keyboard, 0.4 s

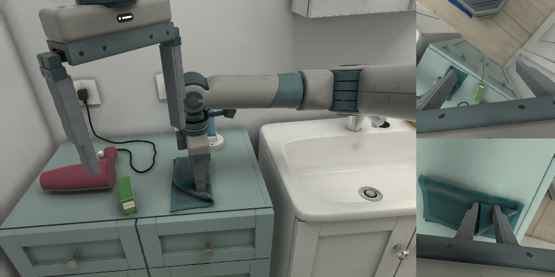R -52 477 580, -2 100 8, 17 9 -98, 31. L -104 188 322, 0 100 0, -67 0 -74, 128. Camera 500, -3 51 86, 100 6 0

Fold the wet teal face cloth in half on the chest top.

R> r1 i1
